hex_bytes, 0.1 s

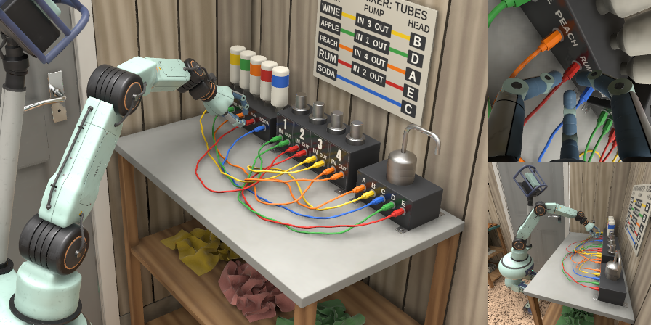R 2 904 1947, 60 68 42, 78 -36 -52, 21, tips 0 -20 147, 16 9 146, -15 9 146. Base. Camera 975, 1 48 88, 100 -1 0

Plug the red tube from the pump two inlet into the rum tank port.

806803786800800800D00800800800800800800800800800800800800
